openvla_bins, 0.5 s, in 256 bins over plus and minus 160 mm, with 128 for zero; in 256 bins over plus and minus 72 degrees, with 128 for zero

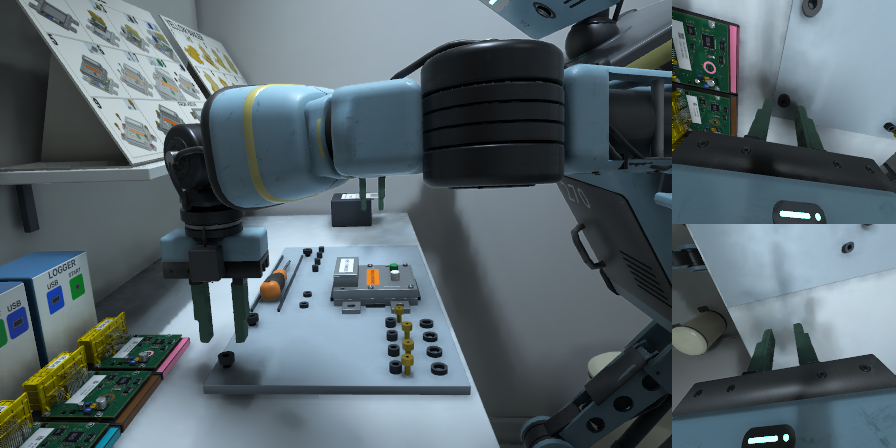R 83 -44 1081, 3 97 23, -100 1 6, 28. L -134 127 566, 3 97 23, 100 -2 -7, 32. Base. Camera 308, -4 -97 -23

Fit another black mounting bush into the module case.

129 131 133 128 128 128 64 128 128 128 128 128 128 73 128 128 128
